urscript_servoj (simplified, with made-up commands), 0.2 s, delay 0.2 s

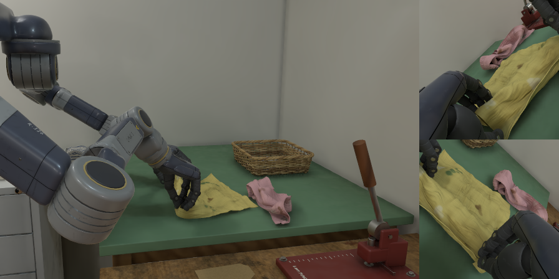R joints 7 59 -85 95 26 -72 62, 442 119 36, 2 9 -100, 89 45 6, 0, tips 16 38 125, 22 50 125, 5 48 126, -13 47 122, -27 49 109. L joints 106 74 -127 116 -6 -10 67, 422 307 26, 42 -10 -90, -88 20 -43, 36, tips 14 -21 124, 21 -73 126, 4 -72 125, -13 -73 122, -28 -74 109. Torso joints 525. Base. Camera 471 -773 385, 4 98 -21, 100 -4 2
right: servoj([0.1293, 1.0291, -1.4901, 1.6633, 0.4554, -1.2597, 1.0881])
right: rq_move(255)
right: set_thumb([0.016, 0.038, 0.125])
right: set_index([0.022, 0.050, 0.125])
right: set_middle([0.005, 0.048, 0.126])
right: set_ring([-0.013, 0.047, 0.122])
right: set_little([-0.027, 0.049, 0.109])
left: servoj([1.8484, 1.2857, -2.2123, 2.0249, -0.1061, -0.1741, 1.1712])
left: rq_move(159)
left: set_thumb([0.014, -0.021, 0.124])
left: set_index([0.021, -0.073, 0.126])
left: set_middle([0.004, -0.072, 0.125])
left: set_ring([-0.013, -0.073, 0.122])
left: set_little([-0.028, -0.074, 0.109])
set_torso([0.525])
set_base([0.000, 0.000, 0.0000])

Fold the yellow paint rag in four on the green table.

right: servoj([0.1576, 0.9949, -1.5343, 1.7518, 0.3928, -1.3029, 1.1380])
right: rq_move(254)
right: set_thumb([0.020, 0.078, 0.102])
right: set_index([0.018, 0.028, 0.114])
right: set_middle([0.005, 0.036, 0.118])
right: set_ring([-0.013, 0.048, 0.122])
right: set_little([-0.028, 0.049, 0.110])
left: servoj([1.8601, 1.3773, -2.3347, 2.0775, -0.8057, -0.2210, 1.8822])
left: rq_move(142)
left: set_thumb([0.014, -0.015, 0.126])
left: set_index([0.022, -0.073, 0.125])
set_base([0.000, 0.000, -0.0002])
